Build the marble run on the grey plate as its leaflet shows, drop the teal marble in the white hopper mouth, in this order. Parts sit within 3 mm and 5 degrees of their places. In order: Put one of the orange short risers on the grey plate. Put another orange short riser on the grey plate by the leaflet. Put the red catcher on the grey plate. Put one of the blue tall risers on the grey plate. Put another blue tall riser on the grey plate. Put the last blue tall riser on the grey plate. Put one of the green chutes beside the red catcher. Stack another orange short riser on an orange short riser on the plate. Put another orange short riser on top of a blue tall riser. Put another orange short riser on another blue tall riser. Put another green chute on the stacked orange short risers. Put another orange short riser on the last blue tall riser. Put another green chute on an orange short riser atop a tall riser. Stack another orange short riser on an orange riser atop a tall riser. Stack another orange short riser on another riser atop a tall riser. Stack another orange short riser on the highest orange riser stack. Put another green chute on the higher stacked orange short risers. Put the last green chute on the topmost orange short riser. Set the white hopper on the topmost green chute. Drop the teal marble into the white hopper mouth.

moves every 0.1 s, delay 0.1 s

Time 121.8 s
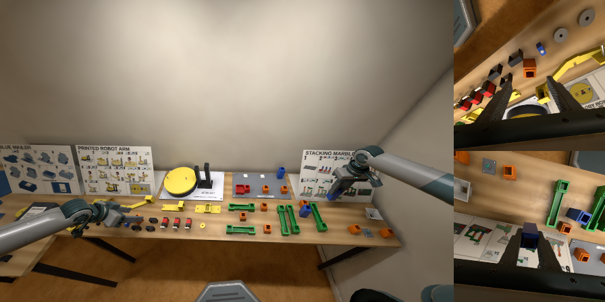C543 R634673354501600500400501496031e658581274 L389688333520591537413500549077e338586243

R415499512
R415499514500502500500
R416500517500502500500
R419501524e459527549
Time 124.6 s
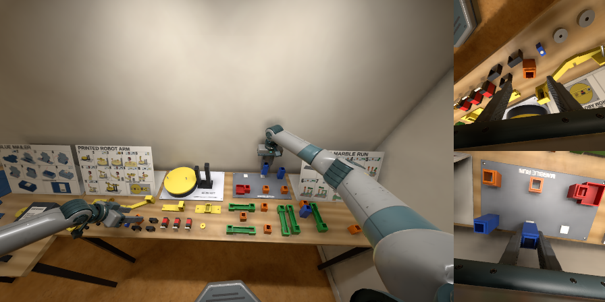C543 R560682402500600500400500503031e599603327 L389688332520591537413500549077e339585242

R501520498e490506503
R501521499e490505502
R501518499
R501514499
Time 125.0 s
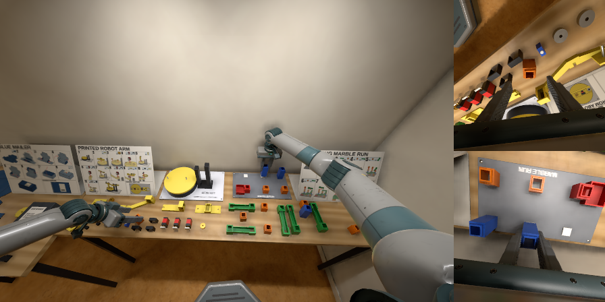C543 R560687402500600500400500503031e598604327 L389688332520591537413500549077e339585242

R501511498
R501509499
R501506499500500499500
hold
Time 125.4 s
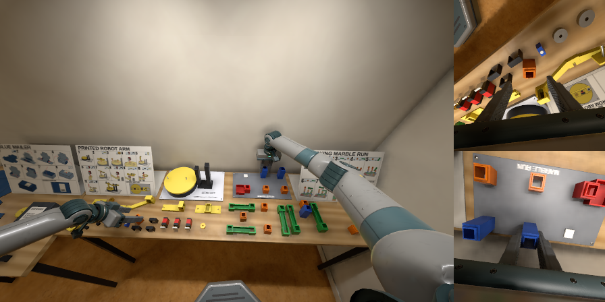C543 R560691402499600500400499503031e597606326 L389688332520591537413500549077e339585242

hold
hold
R502500499500500500514
hold
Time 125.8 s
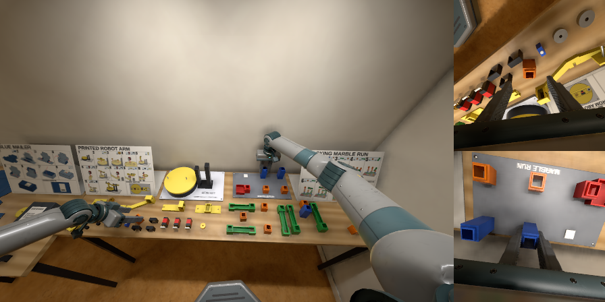C543 R560692402500600500400500503031e596606327 L389688332520591537413500549077e339585242

hold
hold
hold
hold
R501497498
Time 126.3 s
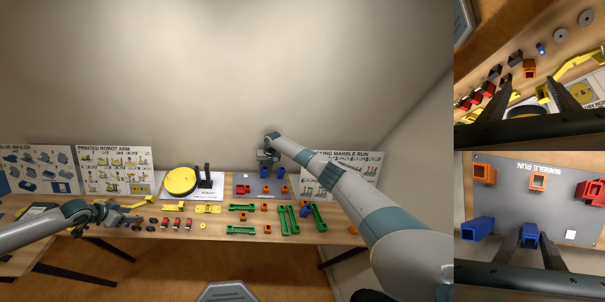C543 R560692402500600500400500503045e596606327 L389688332520591537413500549077e339585242

R501487498
R501474499
R501455499
R503440496
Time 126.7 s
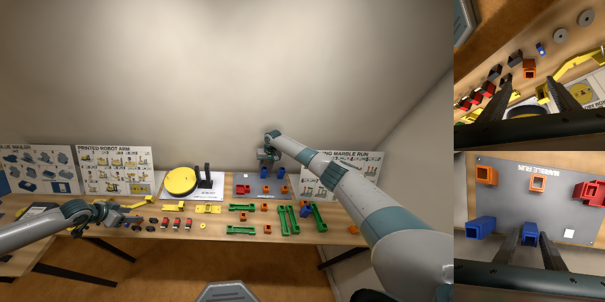C543 R560688402501600500400501503045e597605326 L389688332520591537413500549077e339585242

R510434485500501500500
R520438471500502500500
R532456455499503501500e556486476
R541476443499504501500e563493464
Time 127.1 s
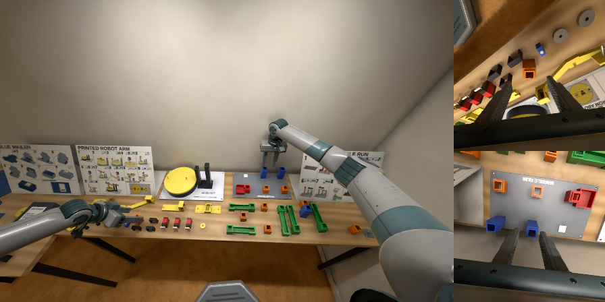C543 R563669397501600501400501504045e606599325 L389688332520591537413500549077e339585242

R547495435499505501500e564498455 L501498499500500500500
R548505431499505500533
R549510430499505500500
R548512430499505500500
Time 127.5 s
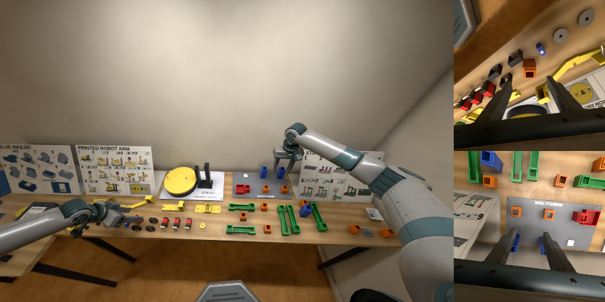C543 R576666379501600501400500509075e626597313 L389688332521591537413500549077e339585242

R548513430499505501500
R548513430499505501500
R548514431499505501500
R546515434499505500500
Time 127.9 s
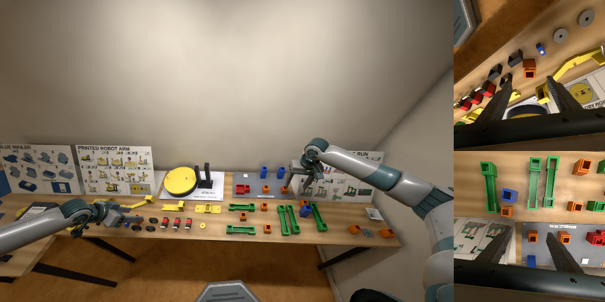C543 R591670358500600501401500514078e643596295 L389688333521591537413500549077e339585242

R538518445499504500500
R528519458499503500500
R517515474
hold
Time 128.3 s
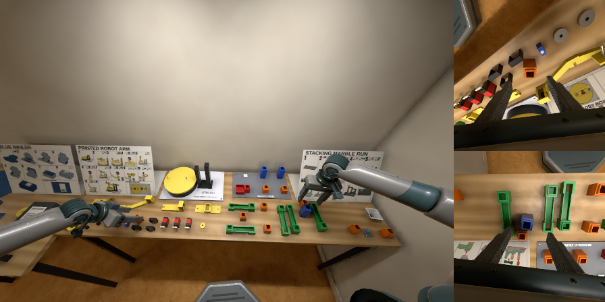C543 R602676342500600501402500519078e654590279 L389688333521591537413500549077e338585243

hold
hold
hold
hold
R499513499500500500470
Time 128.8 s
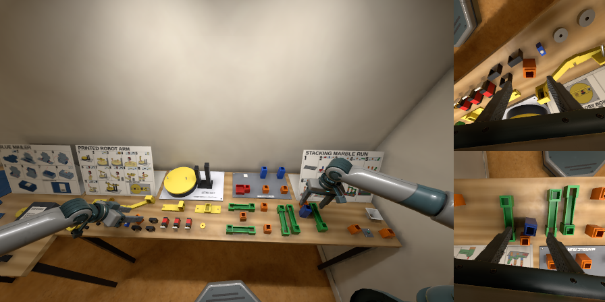C543 R604678340500600500402500519078e656589276 L389688333521591537413500549077e339585243

R499526499e494511505
R498536499
R500537499
R500532499
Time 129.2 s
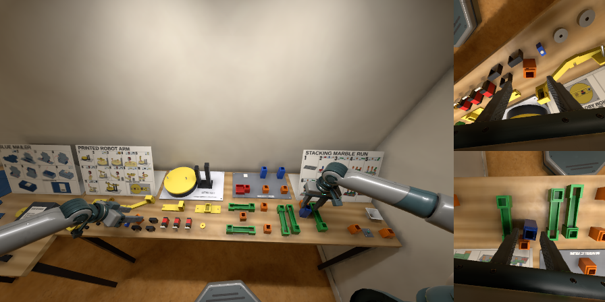C543 R603685340500600500402500519048e654592277 L389688333521591537413500549077e339585243

R501525499
R500517499
R500510499
hold
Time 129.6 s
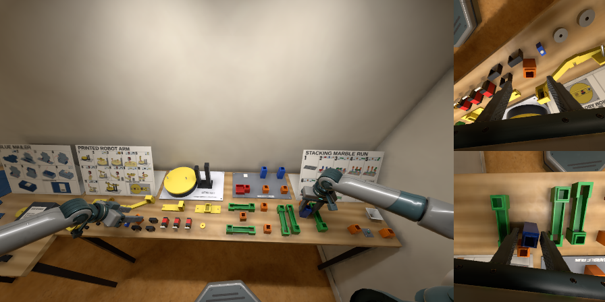C543 R603693340500600500402500519048e653596277 L389688333520591537413500549077e338585243

hold
hold
R500499499500500500460
R500499499500500500460
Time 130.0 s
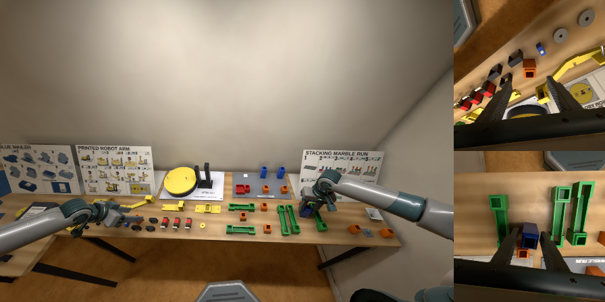C543 R603694340500600500402500519047e652596277 L389688333521591537413500549077e339585243

R500499499500500500467
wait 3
R500487499
R500474500
R495455502
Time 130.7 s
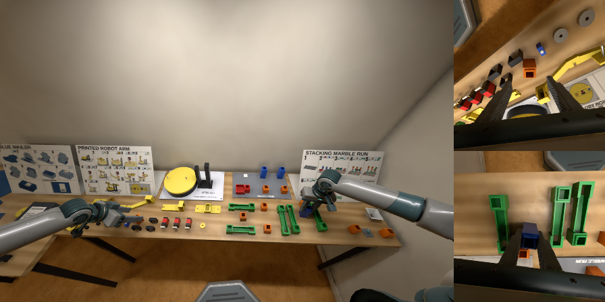C543 R603693340500600500402500519031e652596277 L389688333521591537413500549077e339585243

R487443505500499500500
R468446513499498500500
R451458522499497500500
R435475530499497500500e465521550
